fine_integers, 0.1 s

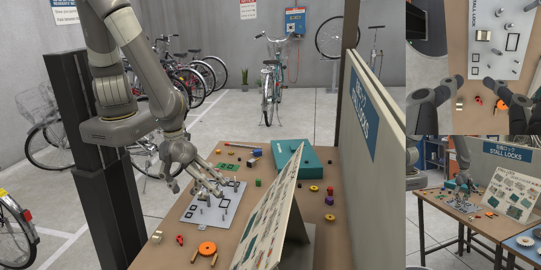R 389 -111 102, 3 3 -100, 99 13 3, 36, tips 0 -30 176, 30 124 157, 0 29 178, -30 125 157. Base. Camera 857 -758 599, -47 80 -38, 88 47 -10
38940,-11117,10152,-20746,-23560,-641,3568,0,-3047,17583,3034,12420,15701,0,2851,17826,-3034,12480,15687,0,0,0

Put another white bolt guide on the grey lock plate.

38200,-16708,10148,-20609,-23395,-640,3546,0,-3060,17576,3034,12427,15692,0,2817,17816,-3034,12449,15738,8,0,0
